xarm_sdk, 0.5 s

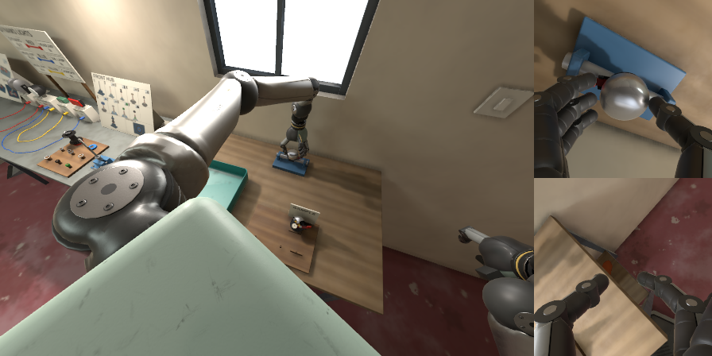R 537 -234 255, 57 0 -82, -33 -91 -24, 30, tips 0 -25 145, 23 103 129, 0 23 147, -23 98 133. L 655 377 94, -1 1 -100, -68 73 1, 56, tips 0 37 145, 23 -36 147, 0 -36 147, -23 -36 147. Base. Head 42 52. Camera 111 51 701, 45 41 -79, 67 -74 0
right.set_servo_cartesian([537.1, -233.6, 255.0, -164.0, -31.1, -28.5])
right.set_gripper_position(203)
right.move_thumb(0.0, -24.7, 144.8)
right.move_index(23.0, 102.5, 129.2)
right.move_middle(0.0, 23.1, 146.5)
right.move_ring(-23.0, 98.1, 133.1)
left.set_servo_cartesian([655.0, 377.4, 94.3, 179.2, -0.1, -136.8])
left.set_gripper_position(376)
left.move_thumb(0.0, 37.4, 144.7)
left.move_index(23.0, -36.4, 147.0)
left.move_middle(0.0, -36.1, 146.8)
left.move_ring(-23.0, -35.8, 146.7)
base.move(0.0, 0.0, 0.0)
head.move(42.4, 52.5)

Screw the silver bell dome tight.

right.set_servo_cartesian([536.9, -233.9, 254.2, -164.1, -31.2, -28.5])
right.move_thumb(0.0, -24.2, 144.7)
right.move_index(23.0, 102.7, 129.6)
right.move_middle(0.0, 22.5, 146.5)
right.move_ring(-23.0, 101.8, 129.6)
left.set_servo_cartesian([654.7, 377.6, 94.2, 179.8, 0.8, -76.1])
left.set_gripper_position(368)
left.move_thumb(0.0, 35.9, 144.6)
left.move_index(23.0, -34.3, 147.0)
left.move_middle(0.0, -34.0, 146.8)
left.move_ring(-23.0, -33.7, 146.8)
base.move(-0.1, 0.1, 0.0)
head.move(42.3, 52.5)
